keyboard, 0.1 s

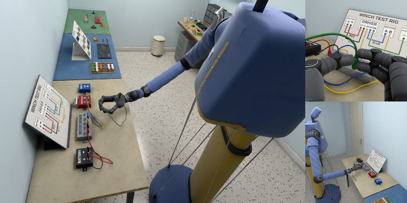R -238 890 943, -83 6 -55, -56 -15 82, 3, tips 0 -15 158, 15 10 160, -15 11 160. Base. Camera 1017, 9 64 76, 99 -13 0

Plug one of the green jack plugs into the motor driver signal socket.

> a19 f8 w1 k1 e1 x3
